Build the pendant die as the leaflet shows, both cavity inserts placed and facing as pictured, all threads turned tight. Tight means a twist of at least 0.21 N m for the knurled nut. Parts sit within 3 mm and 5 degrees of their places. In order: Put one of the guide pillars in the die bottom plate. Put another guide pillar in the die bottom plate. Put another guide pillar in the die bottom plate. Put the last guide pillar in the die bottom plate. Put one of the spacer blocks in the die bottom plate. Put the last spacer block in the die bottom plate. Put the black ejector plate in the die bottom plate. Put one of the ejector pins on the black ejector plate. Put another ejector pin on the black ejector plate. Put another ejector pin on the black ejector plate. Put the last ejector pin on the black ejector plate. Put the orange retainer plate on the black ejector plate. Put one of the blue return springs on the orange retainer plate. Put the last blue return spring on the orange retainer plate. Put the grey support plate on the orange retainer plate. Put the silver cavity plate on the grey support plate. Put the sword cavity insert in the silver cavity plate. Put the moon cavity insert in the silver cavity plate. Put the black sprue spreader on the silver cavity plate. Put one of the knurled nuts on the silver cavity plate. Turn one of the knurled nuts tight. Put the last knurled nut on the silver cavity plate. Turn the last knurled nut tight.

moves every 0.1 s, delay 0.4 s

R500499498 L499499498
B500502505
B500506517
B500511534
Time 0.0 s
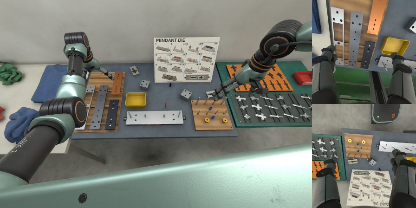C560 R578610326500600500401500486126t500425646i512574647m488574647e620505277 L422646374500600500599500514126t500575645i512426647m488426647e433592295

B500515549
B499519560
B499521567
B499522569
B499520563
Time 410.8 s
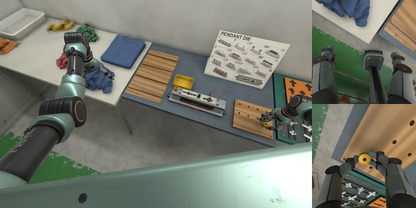C560 R657683323500600500467500594019t500481645i512517646m488517646e625592258 L422646374500600500599500514126t500575645i512426647m488426647e432592295

R474488512500464500500
R475488511500463500500
R475488512500463501500
R476488512500464501500
R475488512500464500500
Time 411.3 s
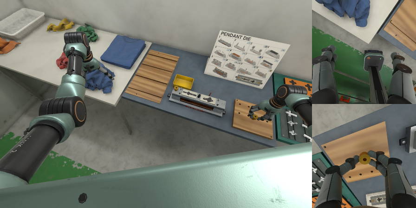C560 R642676332500600500415500553018t500482645i512517646m488517647e625593257 L422646374500600500599500514126t500575645i512426647m488426647e433592295

R475488512500463500500
R474488512501464500500
R474488513501464500500
R473488513500464500500
R470486514500464500500
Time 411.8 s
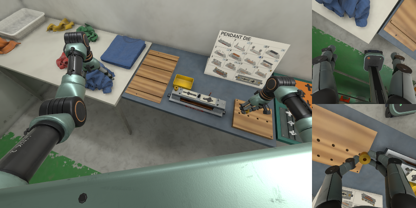C560 R629670339500600500401500487018t500482645i512517646m488517647e621597261 L422646374500600500599500514126t500575645i512426647m488426647e433592295

R467486516500464500500
R466490517500466500500
R472502513500475500500
R482513508500485500500
R492512503
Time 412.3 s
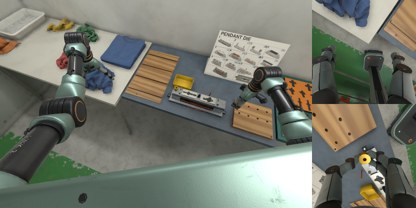C560 R614664347500600500432500427018t500482645i512517646m488517647e613603267 L422646374500600500599500514126t500575645i512426647m488426647e433592295

R497505500
R500501498501500500500
hold
hold
hold
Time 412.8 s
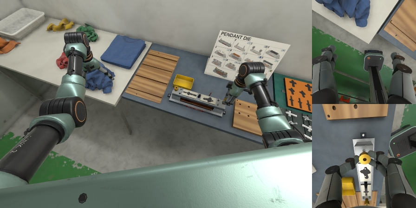C560 R603666353500600499465499406018t500482645i512517646m488517647e602609273 L422646374500600500599500514126t500575645i512426647m488426647e433592294

hold
R500500499
R501501499
R500502499
R500502499
hold
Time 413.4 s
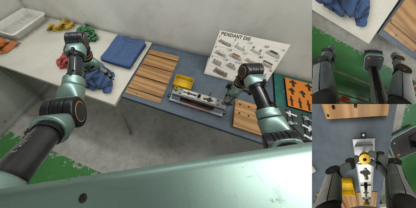C560 R602667353500600500465500406018t500482645i512517646m488517647e602610273 L422646374500600500599500514126t500575645i512426647m488426647e433592295

R499500499
hold
R499500498
hold
R499500499
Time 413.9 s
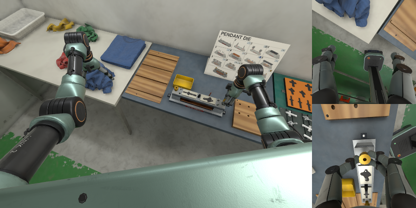C560 R603668353500600500465500406018t500482645i512517646m488517647e602610273 L422646374500600500599500514126t500575645i512426647m488426647e433592295

R499500499
R499500499
R500502499
R500503499
hold
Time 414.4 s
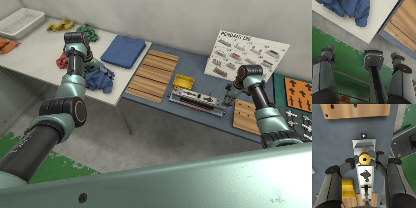C560 R603669353500600500465500406018t500482645i512517646m488517647e601610273 L422646374500600500599500514126t500575645i512426647m488426647e433592295

R499499499
hold
hold
R499498499500511499500
R499498499500524499500
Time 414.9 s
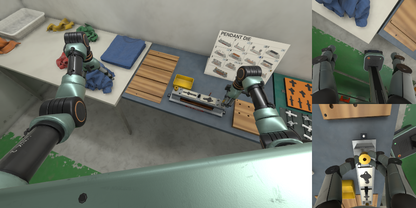C560 R603671353500600500465500406018t500482645i512517646m488517646e601610273 L422646374500600500599500514126t500575645i512426647m488426647e433592295

R499498498500537500500
R499498498501547500500
R499498498500551500500
R499498498500553500500
R499498498500553500500
R499498498500551500500
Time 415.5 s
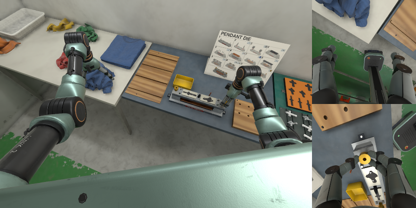C560 R603671353500600500436500423018t500481645i512516646m488517646e601610273 L422646374500600500599500514126t500575645i512426647m488426647e433592295

R499498498500553500500
R499498498500552500500
R498498498500553500500
R498498498500553500500
R498498498500551499500
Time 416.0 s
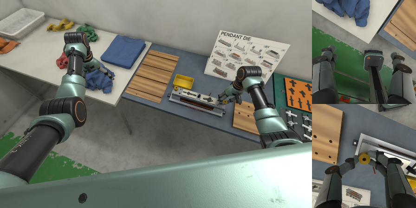C560 R603671353500600500400500508018t500481645i512516646m488516646e601610273 L422646374500600500599500514126t500575645i512426647m488426647e433592295

R498498498500551499500
R498498498500552500500
R498498498501552500500
R497498498501552500500
R497498499500553500500
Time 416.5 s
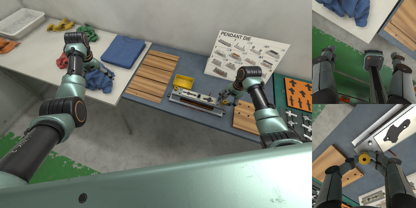C560 R603671353500600500451500587018t500481645i512516646m488516646e601610273 L422646374500600500599500514126t500575645i512426647m488426647e433592295

R497498499500553500500
R498498499500552500500
R498498499500552500500
R498498500500552500500
R498498500501553500500
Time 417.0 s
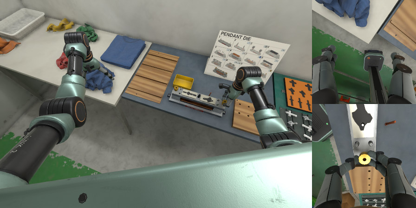C560 R603671353500600500544500590018t500481645i512516646m488516646e601611273 L422646374500600500599500514126t500575645i512426647m488426647e433592295

R498498500501552500500
R498498500500552500500
R499498500500553500500
R499498500501553500500
R499498500501552500500
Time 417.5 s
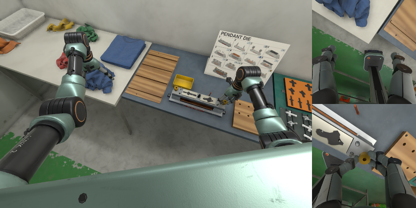C560 R603671353500600500599500514018t500481645i512516646m488516646e600611273 L422646374500600500599500514126t500575645i512426647m488426647e433592295

R499498500500552500500
R500498500500549500500
R500498499500531500500
R499498499
R499498499500502500500
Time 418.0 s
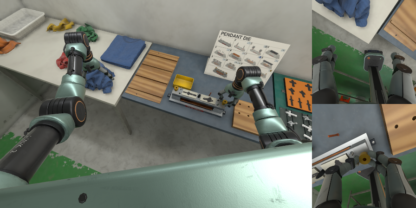C560 R603671353500600500567500426018t500481645i512516646m488516646e600611273 L422646374500600500599500514126t500575645i512426647m488426647e433592295

hold
hold
R499498499501499500500t500509497i500493498m500493498
Rt500503499i500498499m500498499
R499498499500498500500t500499500i500501500m500501500
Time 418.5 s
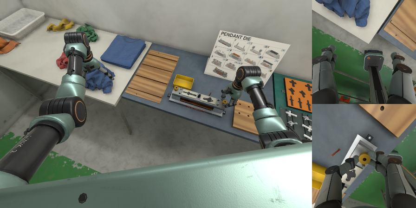C560 R603671353500600500526500404018t500481645i512516646m488516646e600611273 L422646374500600500599500514126t500575645i512426647m488426647e433592295

R499499499500495500500t500498500i500502500m500502500
R499499499500486500500t500497500i500503500m500503500
R499499498500476500500t500497500
R499499498500464500500i500502500
R499499498500452500500t500500499
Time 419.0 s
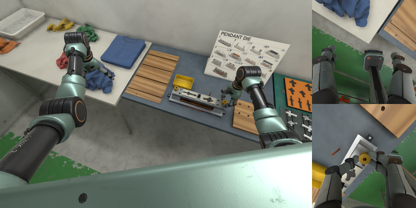C560 R603671353500600500529500404021t500480645i512518646m488518647e600611273 L422646374500600500599500514126t500575645i512426647m488426647e433592295

R500498498500448500500t500501500
R500498498500447500500
R499499498501448500500t500499501i500501500m500502500
R499499498501448500500
R500499498500447500500
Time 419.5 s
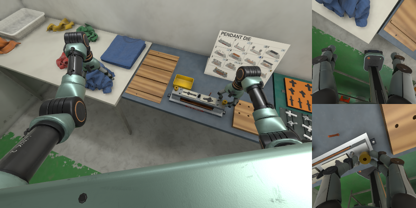C560 R602671353500600500580500440026t500478645i512521646m488521647e600611273 L422646374500600500599500514126t500575645i512426647m488426647e433592295

R500499498500448500500t500499500i500501500m500501500
R500499499500448500500t500499500
R500499498500447500500
R500498498500447500500
R500498498500447500500
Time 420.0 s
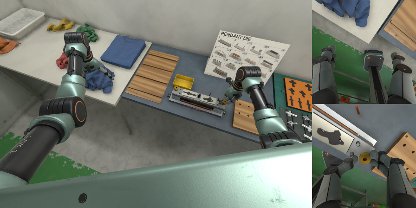C560 R603671353500600500594500534028t500477645i512522647m488522647e601611273 L422646374500600500599500514126t500575645i512426647m488426647e433592295

R500499499500446500500
R500499499500446500500
R500499499500447500500
R500499499501448500500
R500499499501447500500
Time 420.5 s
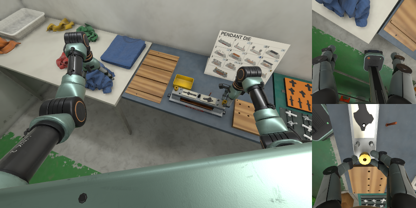C560 R603671353500600500523500597029t500476645i512523647m488523647e601611273 L422646374500600500599500514126t500575645i512426647m488426647e433592295

R500498499500446500500
R500498499500447500500
R500499499500447500500
R500499499500447499500
R499498500500447499500
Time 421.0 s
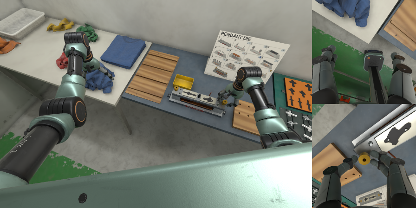C560 R603671353500600500431500572029t500476645i512523647m488523647e601611273 L422646374500600500599500514126t500575645i512426647m488426647e433592295

R499498500500446500500
R499499499500447500500
R499499499500447500500
R499499499500447500500
R499498500500448500500
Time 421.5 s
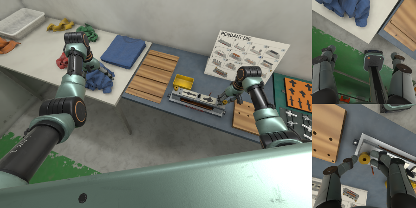C560 R603671353500600500402500482029t500476645i512523647m488523647e601610273 L422646374500600500599500514126t500575645i512426647m488426647e433592295

R499498500500450500500
R499499499500468500500
hold
hold
hold
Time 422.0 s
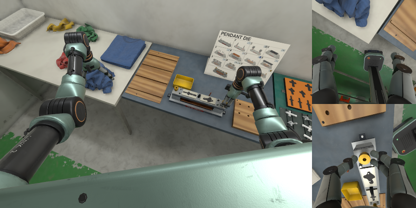C560 R603671353500600500461500408029t500476645i512523647m488523647e601611273 L422646374500600500599500514126t500575645i512426647m488426647e433592295

Rt500505500i500495500m500495500
R499498499500501500500
R499498499500503500500t500505500i500495500m500495500
R500499499501506500500t500501500i500499500m500499500
R500499499501514500500t500505498i500497499m500497499
R500498498500524500500t500510496i500493497m500493497
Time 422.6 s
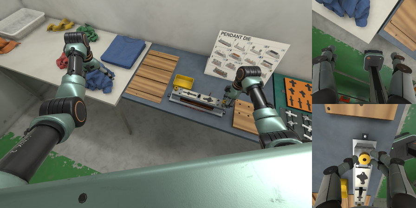C560 R603671353500600500478500402025t500478645i512521647m488521647e600611274 L422646374500600500599500514126t500575645i512426647m488426647e433592295

R500499498500537500500t500512495i500491497m500491497
R500499498500548500500t500513495i500491497m500490497
R499498498500552500500
R499498498500553500500
R499498498500553500500
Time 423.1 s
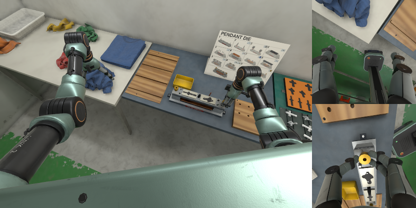C560 R603671353500600500451500413020t500481645i512518646m488518646e601611273 L422646374500600500599500514126t500575645i512426647m488426647e433592295

R499498498500553500500
R499498498500554500500
R499498498500553500500
R499498498500552500500
R498498498500553500500
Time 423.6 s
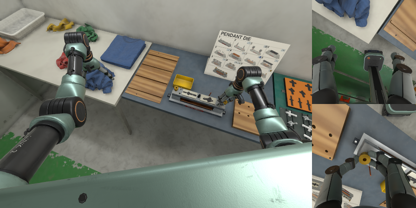C560 R603671353500600500400500491019t500481645i512517646m488517646e601610273 L422646374500600500599500514126t500575645i512426647m488426647e433592295

R498498498500553500500
R498498498500553500500
R498498499500553500500
R498498499500553499500
R498498499500554499500
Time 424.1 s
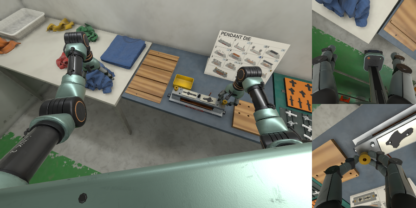C560 R603671353500600500438500578019t500481645i512517646m488517646e601610273 L422646374500600500599500514126t500575645i512426647m488426647e433592295

R498498499500553500500
R499498499501554500500
R499498500501553500500
R499498500500553500500
R499498500500554500500t500510496i500494498m500492497
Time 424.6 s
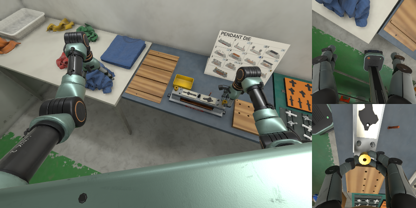C560 R603671353500600500531500595019t500481645i512517646m488517646e601611273 L422646374500600500599500514126t500575645i512426647m488426647e433592295

R499498500500553500500t500512496i500492498m500491497
R499498500500552500500m500490497
R499498500500552500500
R500498499500554500500i500492497
R500498499500554500500
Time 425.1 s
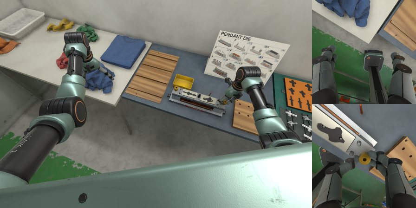C560 R603672353500600500597500525019t500481645i512517646m488517646e601611273 L422646374500600500599500514126t500575645i512426647m488426647e433592295

R500498499500552499500
R500498499500553499500
R500498499501549500500
R500498499501532500500
R500498499500512500500
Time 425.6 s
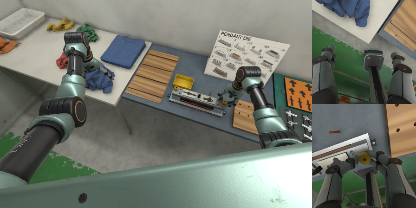C560 R603671353500600500574500433019t500481645i512517646m488517646e600611273 L422646374500600500599500514126t500575645i512426647m488426647e433592295

hold
hold
hold
hold
hold
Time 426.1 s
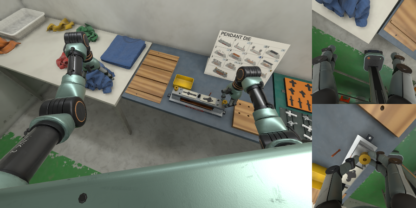C560 R603672353500600500525500403019t500481645i512517646m488517647e601611273 L422646374500600500599500514126t500575645i512426647m488426647e433592295

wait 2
R500498499500499500500t500506498i500496499m500495498
Rt500499500i500499500m500499500
R500498498500498500500t500498500i500502500m500502500
R500498498500495500500t500497500i500503500m500503500
R500499499500486500500t500497500i500504500m500504500
R499499499500476500500i500503500
R499499498501463500500i500502500
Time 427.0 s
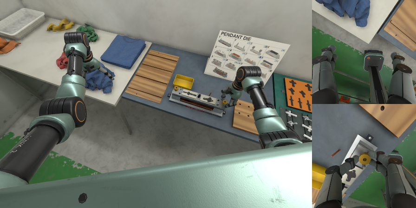C560 R603671353500600500527500404021t500480646i512518647m488518647e601611274 L422646374500600500599500514126t500575645i512426647m488426647e433592295

R499498498501453500500
R499498498500449500500i500501500m500501500
R499499498500447500500
R499499498500447500500
R499499498500447500500
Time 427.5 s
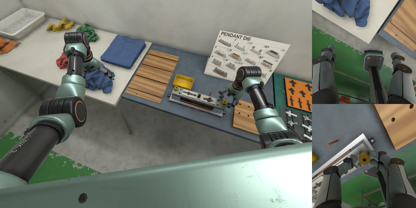C560 R603671353500600500566500425028t500477646i512522647m488522647e601611273 L422646374500600500599500514126t500575645i512426647m488426647e433592295

R499499498500448500500
R500499498500447500500
R500498498500447500500
R500498498500448500500
R500499498501447500500t500499500
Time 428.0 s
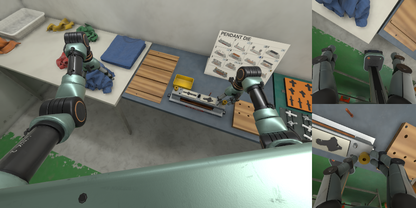C560 R603671353500600500599500514029t500477646i512523647m488523647e601611273 L422646374500600500599500514126t500575645i512426647m488426647e433592295

R500499499501446500500
R500499499500447500500
R500498499500447500500
R500499499500446500500
R500499499500447500500
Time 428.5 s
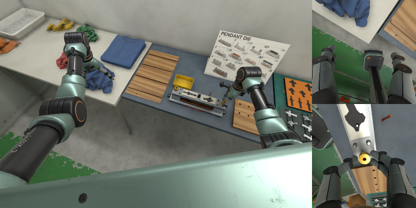C560 R603671353500600500542500591029t500476646i512523647m488523647e601611273 L422646374500600500599500514126t500575645i512426647m488426647e433592295

R500499499500446500500
R500498499500447500500
R500498499500448500500
R500498499500446500500
R500499499500448500500
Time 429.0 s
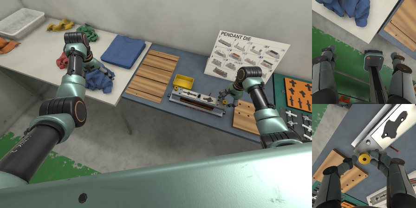C560 R603671353500600500447500585030t500476646i512523647m488523647e601610273 L422646374500600500599500514126t500575645i512426647m488426647e433592295

R499499499501447500500
R499498500501447500500
R499498499500447499500
R499499499500446499500
R499499499500447500500
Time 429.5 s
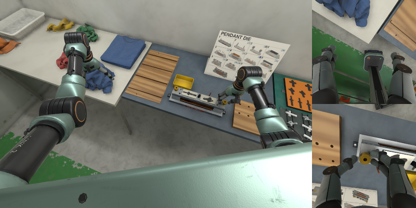C560 R604671353500600500400500502030t500476646i512523647m488523647e601610273 L422646374500600500599500514126t500575645i512426647m488426647e433592295

R499498499500447500500
R499498499500450500500
R499499499500468500500
R499499499500489500500
hold
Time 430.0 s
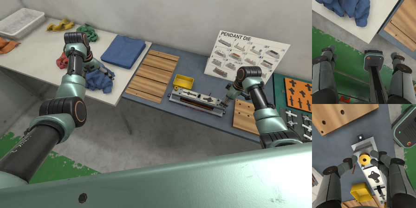C560 R603671353500600500443500418030t500476646i512523647m488523647e601610273 L422646374500600500599500514126t500575645i512426647m488426647e433592295

hold
Rt500505500i500496500m500495500
R500498499500502500500i500495500m500494500
R500498499500503500500t500505500i500495500
R500499499501506500500t500502500i500499500m500498500
R499499499501514500500t500505498i500497499m500496498
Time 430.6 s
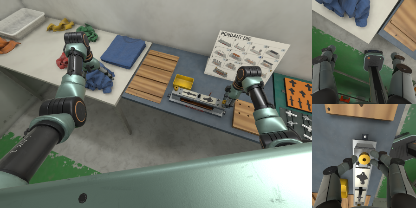C560 R603671353500600500478500402030t500476646i512522647m488523647e601610273 L422646374500600500599500514126t500575645i512426647m488426647e433592295

R500499498500524500500t500508497i500494498m500493497
R500499498500537500500t500509497
R500498498500547500500t500509497i500493498m500493498
R500498498500551500500
R500498498500553500500
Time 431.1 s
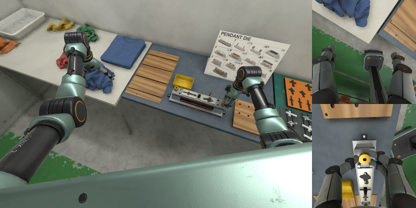C560 R603671353500600500463500407020t500481645i512518647m488518647e601610273 L422646374500600500599500514126t500575645i512426647m488426647e433592295

R500498498500553500500
R499498498500553500500t500510497i500492498m500492498
R499498499500554500500
R499499499500553500500t500510496i500492497m500492497
R499499498500553500500
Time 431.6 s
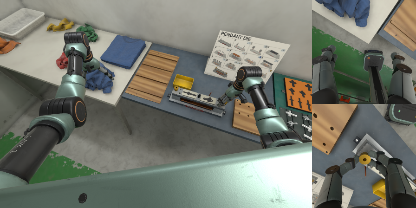C560 R603671353500600500404500471019t500482645i512518646m488517646e601610273 L422646374500600500599500514126t500575645i512426647m488426647e433592295

R499499498500554500500m500492497
R500498499500554500500
R499498499500553500500
R499498499500552499500t500512496i500491497m500491497
R499498499500553499500
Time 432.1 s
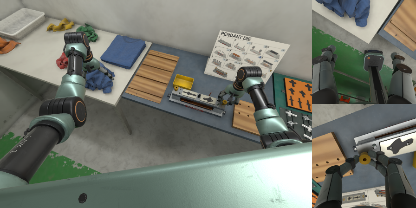C560 R603671353500600500424500565018t500482645i512517646m488517646e601610273 L422646374500600500599500514126t500575645i512426647m488426647e433592295

R500498499500553500500t500512495
R500498499501554500500
R500498499501554500500
R500498499500553500500
R500498499500553500500
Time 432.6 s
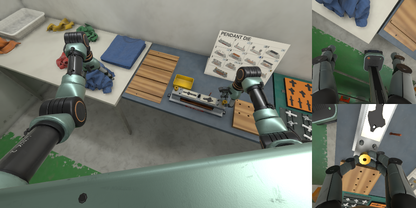C560 R603671353500600499512500599018t500482645i512517646m488517646e601611273 L422646374500600500599500514126t500575645i512426647m488426647e433592295

R500498499500553500500
R500498499500553500500
R500498499500554500500
R500498499500554500500
R500498499500554500500
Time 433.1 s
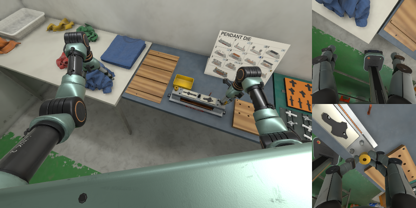C560 R603671353500600500589500545018t500482645i512517646m488517646e601611273 L422646374500600500599500514126t500575645i512426647m488426647e433592294

R500498499500554500500
R500498499500553499500
R500498499500553499500
R500498499500550500500
R500498499500531500500
